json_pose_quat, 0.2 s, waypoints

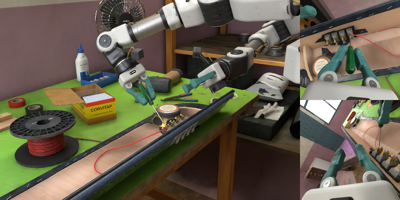R 353 276 169, 21 97 -13, 78 -25 -58, 22. L 462 330 129, -71 2 -71, 37 86 -35, 11. Camera -52 956 423, 59 -73 -35, -78 -62 -3
{"right": {"position": [0.353, 0.276, 0.169], "rotation": [0.552, -0.703, -0.269, -0.359], "gripper": 0.022}, "left": {"position": [0.462, 0.330, 0.129], "rotation": [0.372, -0.246, -0.890, 0.092], "gripper": 0.011}}

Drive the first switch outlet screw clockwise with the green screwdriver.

{"left": {"position": [0.462, 0.329, 0.127], "rotation": [0.382, 0.001, -0.924, -0.008], "gripper": 0.000}}
